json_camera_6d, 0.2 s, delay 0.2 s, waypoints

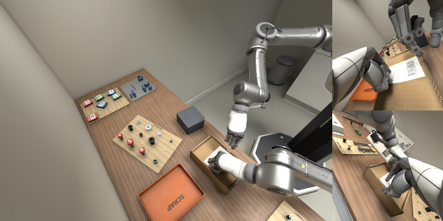R 298 147 680, 1 79 61, -42 56 -72, 10, tips 16 32 134, 16 68 135, 7 47 80, -11 43 71. L 207 231 657, -26 46 85, 81 59 -8, 0, tips 23 -48 86, 17 -59 136, 7 -47 81, -11 -44 72. Base. Camera 748, -8 -65 -75
{"right": {"position": [0.298, 0.147, 0.680], "rotation": [0.906, 0.250, -0.341, -0.422, 0.556, -0.716], "gripper": 0.010, "thumb": [0.016, 0.032, 0.134], "index": [0.016, 0.068, 0.135], "middle": [0.007, 0.047, 0.080], "ring": [-0.011, 0.043, 0.071]}, "left": {"position": [0.207, 0.231, 0.657], "rotation": [0.534, -0.664, 0.524, 0.805, 0.588, -0.077], "gripper": 0.000, "thumb": [0.023, -0.048, 0.086], "index": [0.017, -0.059, 0.136], "middle": [0.007, -0.047, 0.081], "ring": [-0.011, -0.044, 0.072]}, "base": [0.000, 0.000, 0.000]}

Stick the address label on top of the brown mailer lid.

{"right": {"position": [0.340, 0.085, 0.665], "rotation": [0.901, 0.251, -0.353, -0.433, 0.556, -0.710], "gripper": 0.011, "thumb": [0.016, 0.032, 0.134], "index": [0.016, 0.068, 0.135], "middle": [0.007, 0.047, 0.080], "ring": [-0.011, 0.043, 0.071]}, "left": {"position": [0.244, 0.211, 0.679], "rotation": [0.543, -0.660, 0.519, 0.804, 0.588, -0.093], "gripper": 0.000, "thumb": [0.023, -0.048, 0.087], "index": [0.017, -0.057, 0.136], "middle": [0.006, -0.047, 0.080], "ring": [-0.011, -0.044, 0.072]}, "base": [0.000, 0.000, -0.001]}
